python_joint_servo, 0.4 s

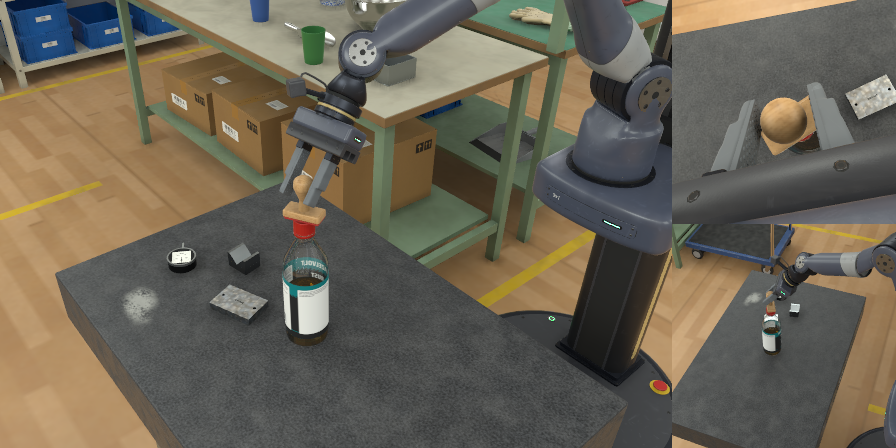R joints 21 44 73 36 33 125, 680 -165 297, 62 10 -78, 16 -99 0, 40. Torso joints 531. Camera 1178 528 830, -52 -64 -57, -77 63 0
arm.servo_j([0.373, 0.763, 1.278, 0.625, 0.581, 2.176])
arm.gripper.move(0.040)
torso.move(0.531)

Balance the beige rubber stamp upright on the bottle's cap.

arm.servo_j([0.375, 0.755, 1.283, 0.623, 0.585, 2.176])
arm.gripper.move(0.065)
